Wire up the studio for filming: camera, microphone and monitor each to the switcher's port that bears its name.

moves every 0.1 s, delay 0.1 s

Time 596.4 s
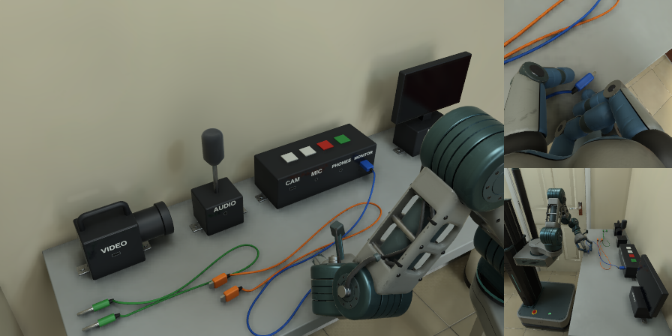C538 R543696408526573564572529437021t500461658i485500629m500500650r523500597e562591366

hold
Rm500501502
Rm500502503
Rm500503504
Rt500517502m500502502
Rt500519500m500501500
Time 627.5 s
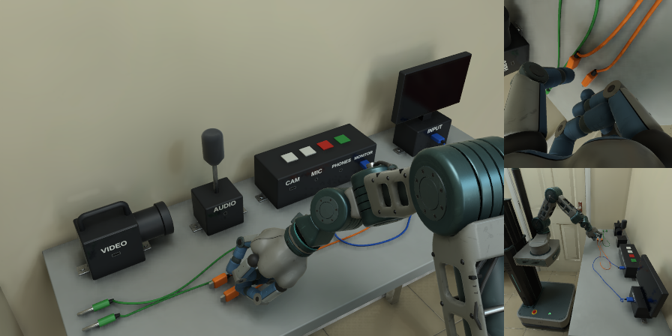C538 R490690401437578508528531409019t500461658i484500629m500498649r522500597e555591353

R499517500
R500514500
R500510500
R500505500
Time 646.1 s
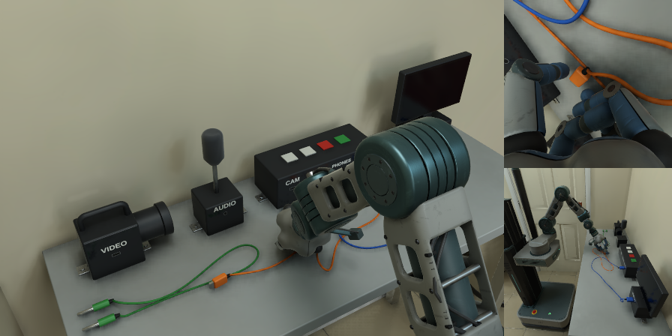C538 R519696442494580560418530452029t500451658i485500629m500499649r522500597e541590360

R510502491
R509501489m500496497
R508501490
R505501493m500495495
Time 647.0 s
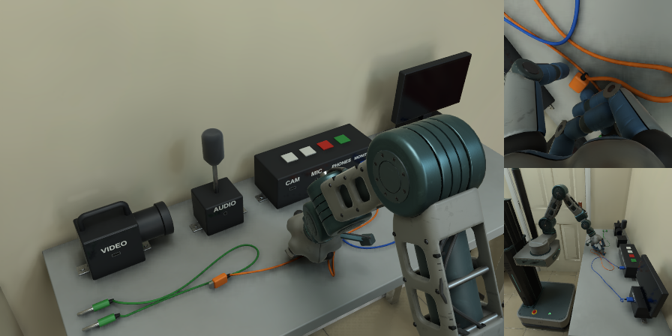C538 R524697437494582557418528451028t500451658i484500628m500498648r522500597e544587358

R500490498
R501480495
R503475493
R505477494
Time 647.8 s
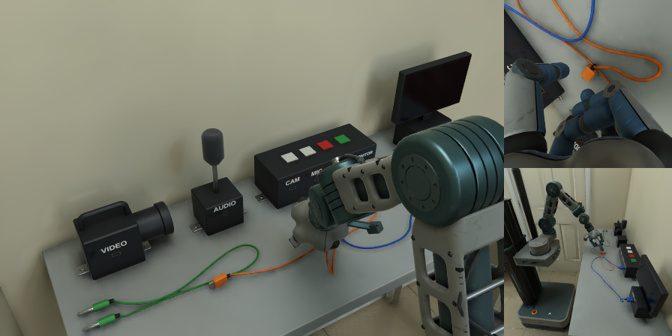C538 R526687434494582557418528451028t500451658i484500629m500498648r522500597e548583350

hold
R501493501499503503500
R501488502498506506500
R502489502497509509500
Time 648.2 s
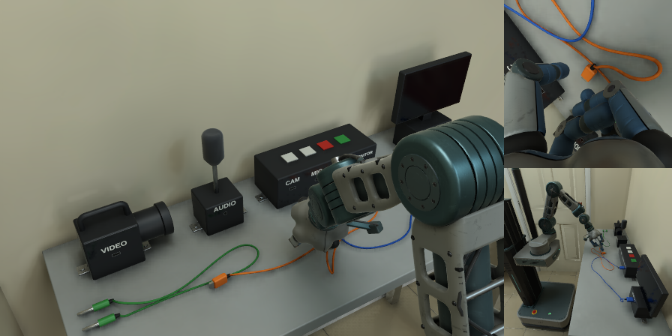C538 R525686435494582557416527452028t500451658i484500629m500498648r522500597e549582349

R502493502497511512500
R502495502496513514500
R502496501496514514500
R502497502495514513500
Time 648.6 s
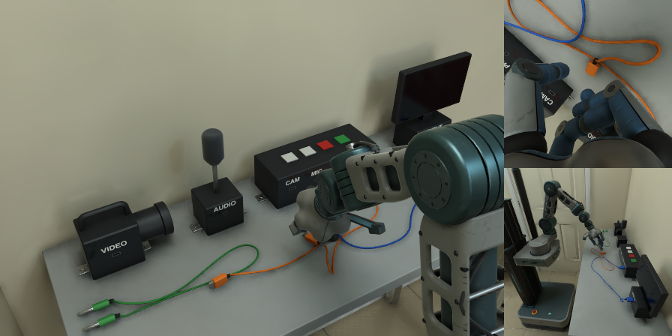C538 R526682435489583555407511465028t500451658i484500629m500498648r522500597e551581348

R502497502495513513500
R503496503495513513500
R503496502494514513500
R502497502494514513500
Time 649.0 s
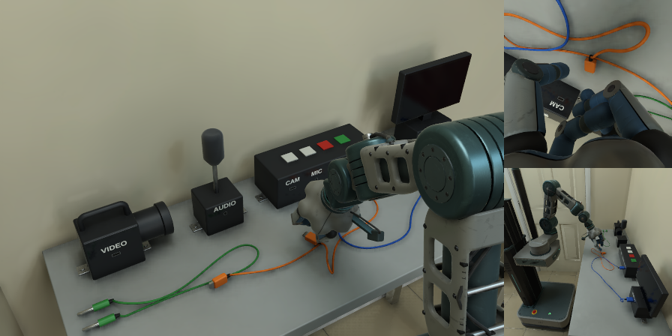C538 R527681436484584551402490484028t500451658i484500629m500498648r522500597e553580349

R503497502494513513500
R503497502494513512500
R503497503494514512500
R503498503493514512500
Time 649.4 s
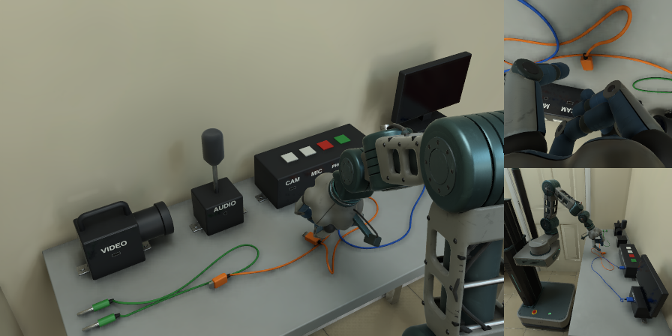C538 R528679437478585548404472506028t500451658i484500629m500498648r522500597e555580350

R504498503493513512500
R504498504493513512500
R503499503492514512500
R503499503492514511500
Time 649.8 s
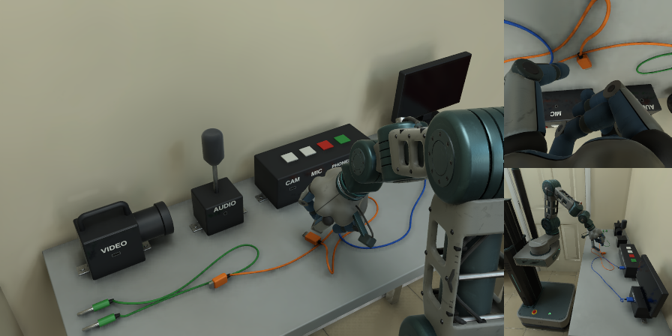C538 R529679438472585544414458528028t500451658i484500629m500498648r522500597e556580353

R504499503492514511500
R504499503492513511500
R504500504492513511500
R503501503491513511500
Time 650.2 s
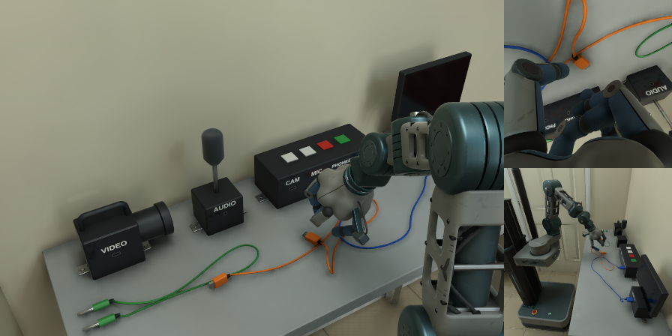C538 R530678439467585540429450550028t500451658i484500629m500498648r522500597e558580356

R503501503491514511500
R504500504491514510500
R504501503490514510500
R503502503490513510500
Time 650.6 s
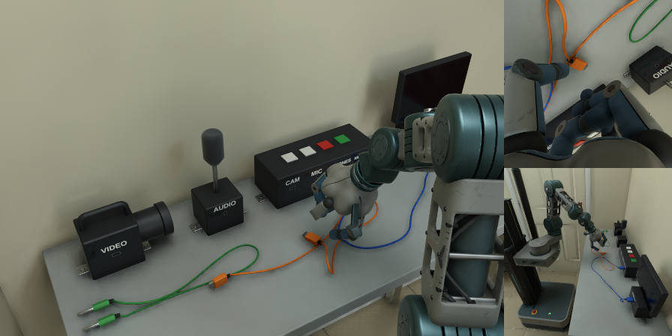C538 R532678440462585536449448569028t500451658i484500629m500498648r522500597e560580360

R503502503490513510500e506506510
R503502503490513509500
R503503502490514509500
R503503503489514509500
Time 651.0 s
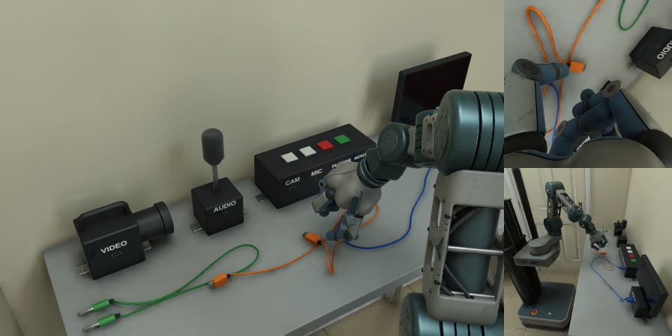C538 R533679441457584532471454584028t500451658i484500629m500498648r522500597e562582365

R503503503489513509500
R502503502489513509500
R502504502489513509500
R502504502488513508500
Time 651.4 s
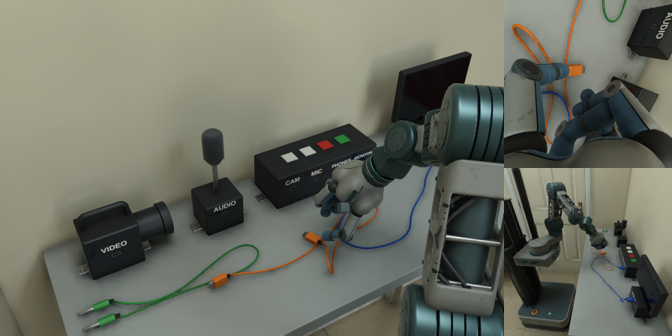C538 R534680442452583527495466594028t500451658i484500629m500498648r522500597e564583370

R502504501488513508500
R501504501488513508500
R502504501488513507500
R501504501488513507500
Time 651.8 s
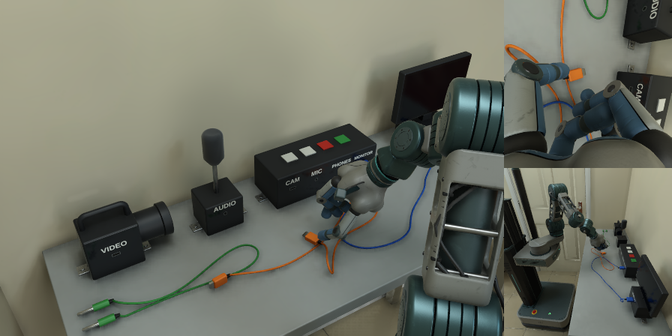C538 R534682443448582523514481597028t500451658i484500629m500498648r522500597e567584375

R501504501487513507500
R501504501487513507500
R501505501487512507500
R501505501487512507500
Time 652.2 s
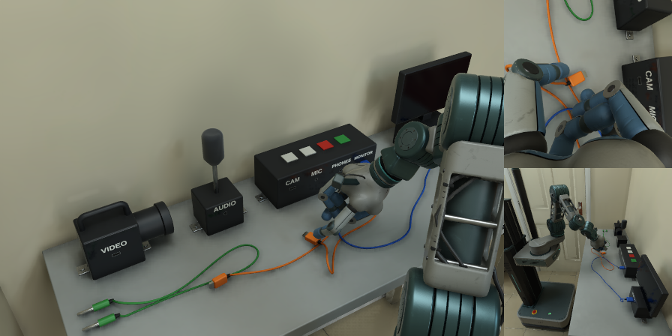C538 R534684443443580518536504593028t500451658i484500629m500498648r522500597e569586381

R501504501488512506500
R501503501490509505500
R500502500493506503500
R500501500496503502500
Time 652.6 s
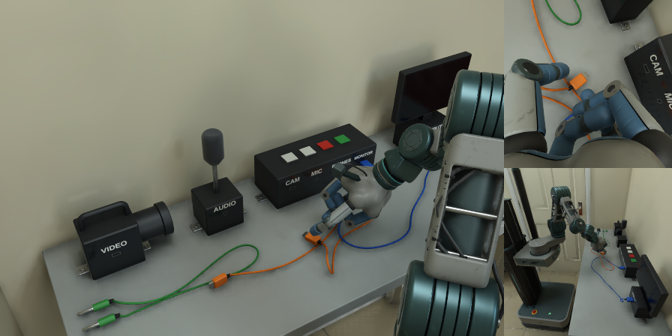C538 R535685443439578514549523584028t500451658i484500629m500498648r522500597e572587386

hold
hold
hold
R496511504
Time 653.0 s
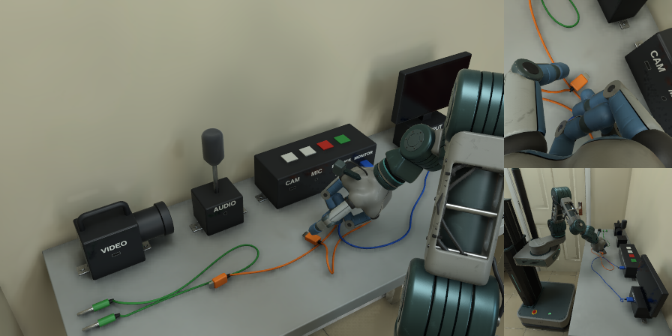C538 R535686443438577513551527582028t500451658i484500629m500498648r522500597e572588387

R492521507500500499500
R493525507
R496522503
R502516499501500500500
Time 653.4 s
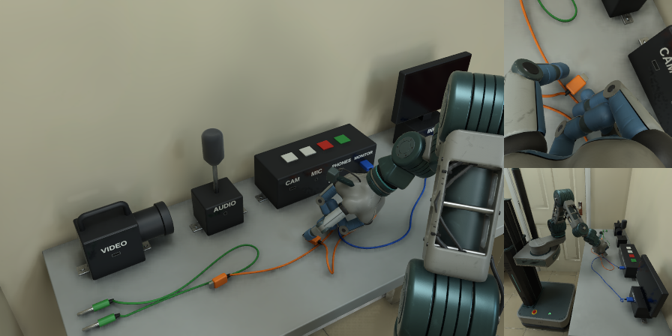C538 R532693445438578513551527582028t500451658i484500629m500498648r522500597e572591392

R505509496
R506504494
R506501494
R504501496m500497497
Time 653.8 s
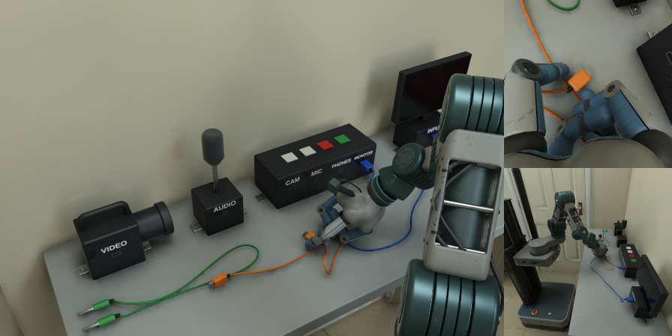C538 R534697444438577513551526582028t500451658i484500629m500498648r522500597e574593394

R502501498m500495496
Rm500494495
Rm500496497
Rm500498499
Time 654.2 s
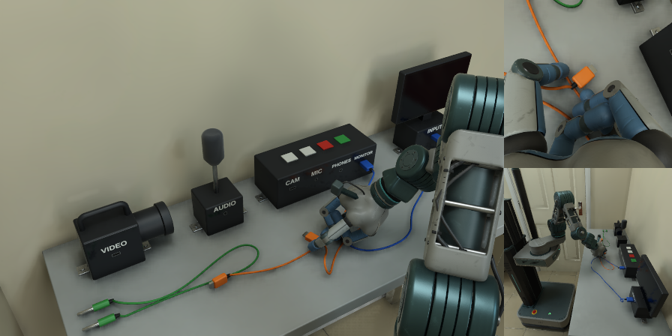C538 R535697443438578513551526582027t500451658i484500628m500497647r522500597e574592393

Rt500512500m500499499
hold
Rm500498499
Rm500496498
Rm500497499
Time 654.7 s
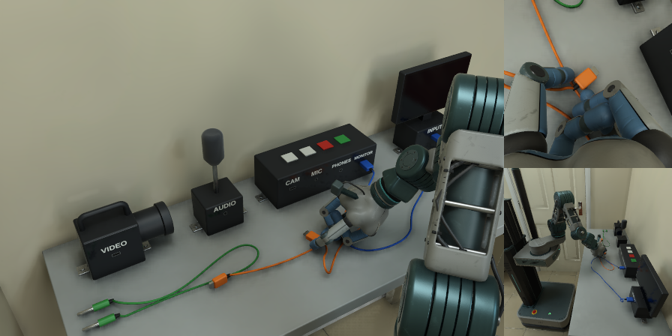C538 R535697443438578513551526582018t500461658i484500628m500498647r522500597e574592393

Rm500496498
Rt500503499m500495497
Rt500505499m500494496
Rt500507498m500493495
Rt500508497m500495496
Rt500509497m500498498
Rt500509497
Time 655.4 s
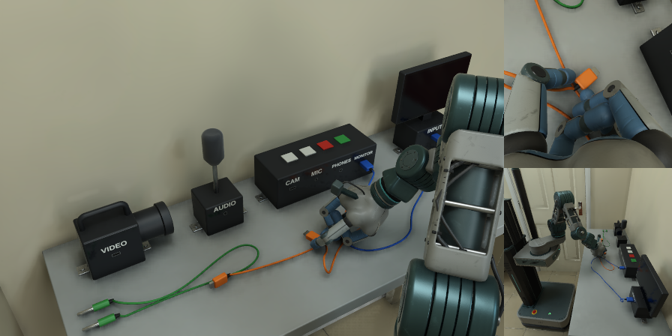C538 R535697443438578513551527582015t500463657i484500628m500497648r522500597e574592393

Rm500496497
Rt500507499m500494496
Rt500504500m500493495
R499500502t500500501m500492494
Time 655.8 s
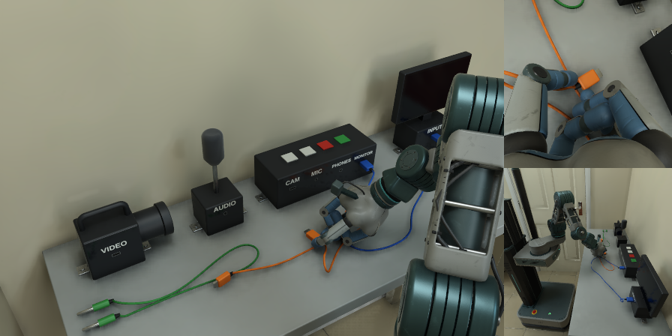C538 R535697443438578513551527582012t500467657i484500628m500498648r522500597e574592393

R497499505t500497502
R494498507t500494502m500497498
R492499508t500492501m500498499
R493501506m500499499
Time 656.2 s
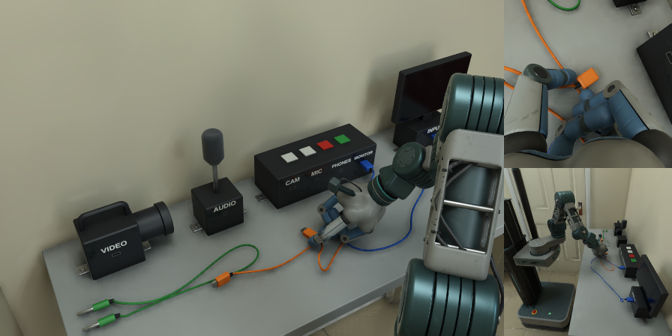C538 R533697445438578513551526582016t500463659i484500628m500497647r522500597e574592394

R495503504t500500499
R498502502t500504499
Rm500498499
Rt500504499
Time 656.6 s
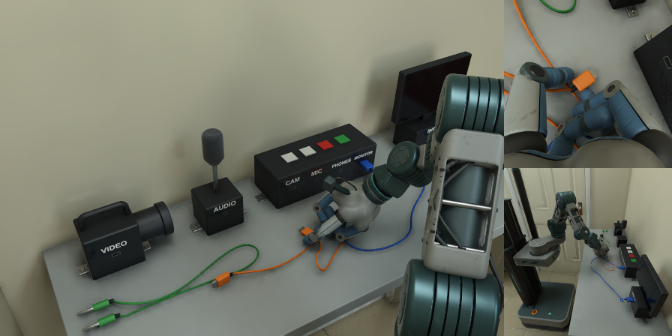C538 R531697446438578513551526582018t500461658i484500628m500498647r522500597e573593395

Rt500506499m500497499
Rt500507498m500496498
Rt500508498m500494497
Rt500505498m500493496
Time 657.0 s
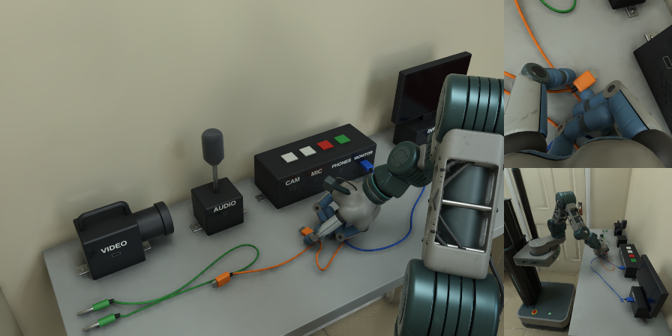C538 R531697446438578513551526582016t500463658i484500628m500498648r522500597e573593395

Rt500494500m500492495
Rt500488499m500491493
Rt500484499m500491492
Rt500491500m500492493
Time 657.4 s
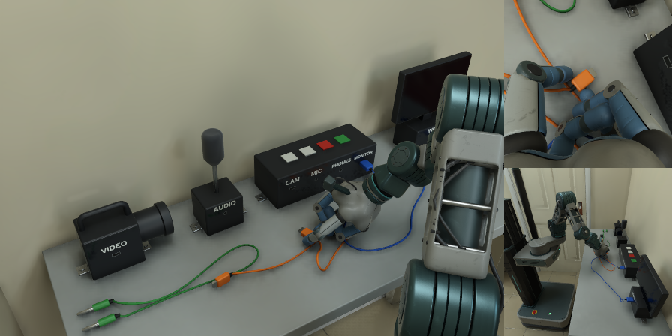C538 R531697446438578513551526582023t500455657i484500628m500497647r522500596e573593395

Rt500501501m500497498
Rt500506501m500499499
Rt500506500
Rm500499499
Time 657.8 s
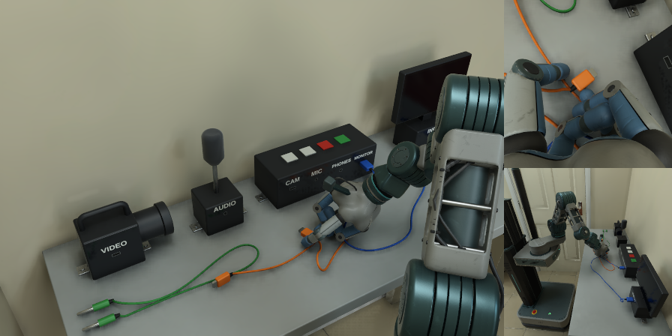C538 R531697446438578513551526582025t500453658i484500628m500497647r522500596e573593395

Rm500498499
Rm500497498
hold
Rm500496497
Rm500498499
R500501500500501500500m500499499
R502500499500503500500
R503500498500504500500
R502500499500503500500m500497499
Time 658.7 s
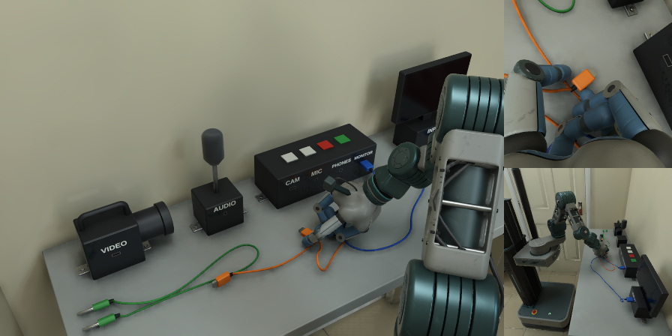C538 R532697446439578515553526581024t500455657i484500628m500497647r522500596e573593395

hold
Rm500498499
Rm500497498
R500501500t500502500m500498499
Rt500518502m500499500
Rt500517503m500500501
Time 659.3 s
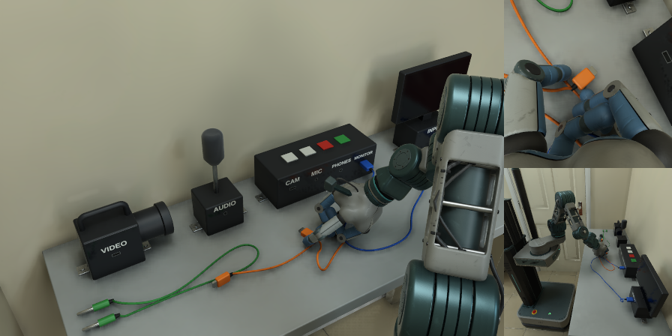C538 R532697446439577516554526580022t500456658i484500628m500497648r522500596e573593394

Rt500520500m500496495
Rt500523497m500493493
Rt500526494m500491491
R501503502t500525493m500487488
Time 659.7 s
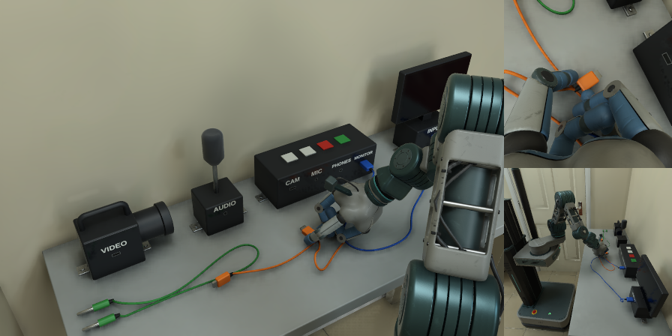C538 R532697445438577515553527580013t500468662i485500629m500500648r522500596e573592394

Rm500483485
hold
hold
Rm500484487
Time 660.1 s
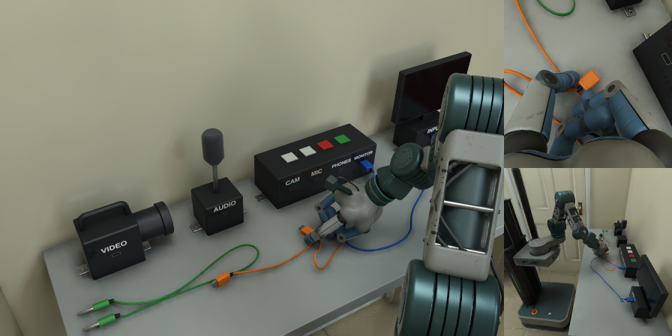C538 R532696445438577515553528580011t500470663i485500629m500499647r522500597e573592394

Rm500485488
R501501502m500485489
R501497502m500486490
R500496502
hold
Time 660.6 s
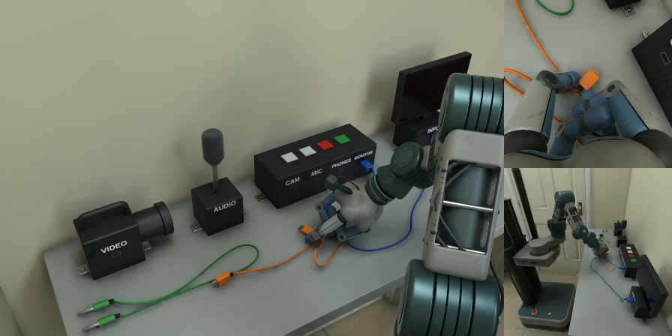C538 R532696445438577515554527580010t500471663i485500629m500501648r522500597e573592393

R499499500
hold
hold
R500496500
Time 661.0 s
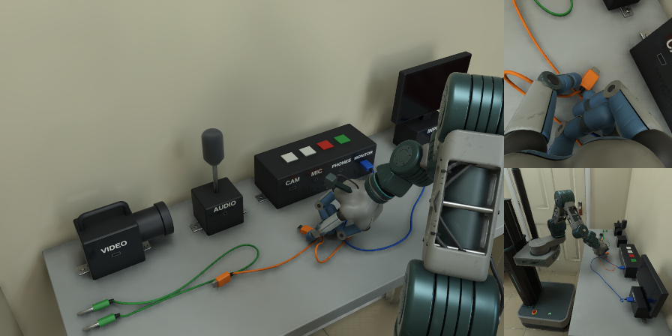C538 R532695446439578516554526580010t500474662i485500629m500503650r522500597e572591392

R500493500
R500494500
hold
hold
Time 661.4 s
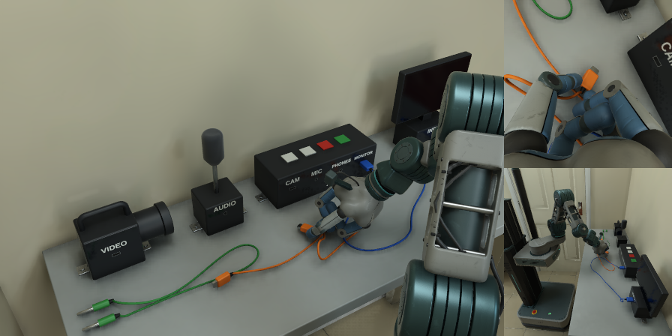C538 R532693446439578516554526580010t500475662i485500629m500504651r522500597e572590391

hold
R502499498501503498500
R504499496501506495500
R505498492502510492500
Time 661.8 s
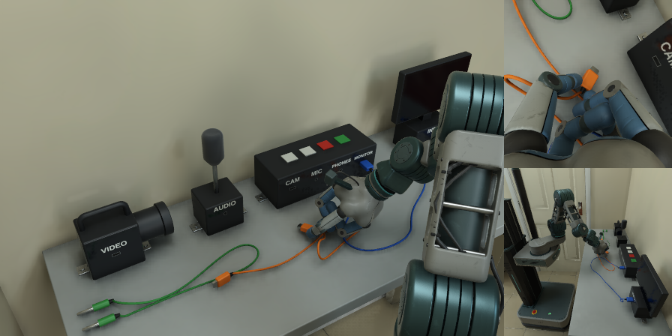C538 R532693445440578517556526579010t500475662i485500629m500504651r522500597e572590390

R506498491502512491500
R505498492502510492500
R505499494502508493500
R503501497501505495500
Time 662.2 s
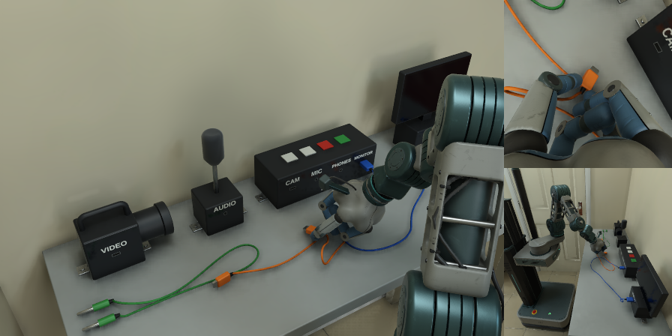C538 R535692442452583527569517571010t500475662i485500629m500504651r522500597e566585379

R501503498
R500503500
hold
hold
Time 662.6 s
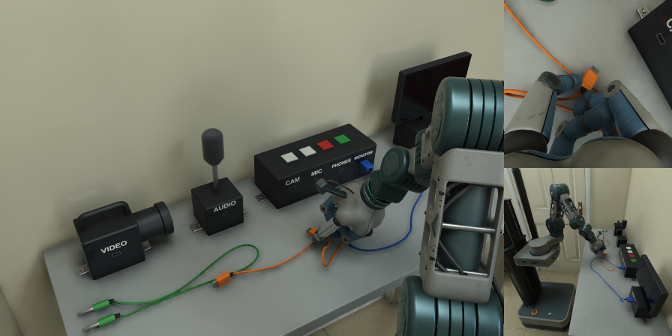C538 R536693442457585530573513568010t500475662i485500629m500504651r522500597e564584376

Rt500499499m500491495
Rt500483498m500487492
Rt500487496
Rt500488495m500490493
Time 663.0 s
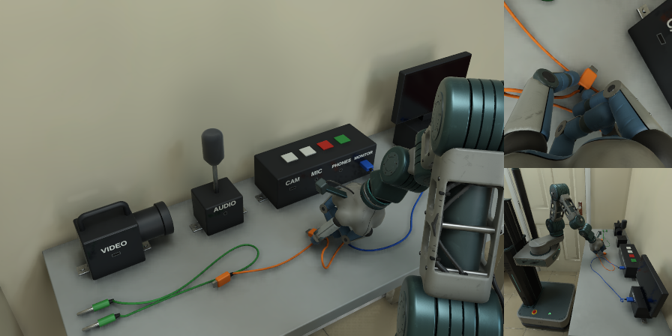C538 R536693442457585530573513568014t500466661i485500629m500498648r522500597e564584376

Rt500481497
Rt500484500
Rt500492501
Rt500501501
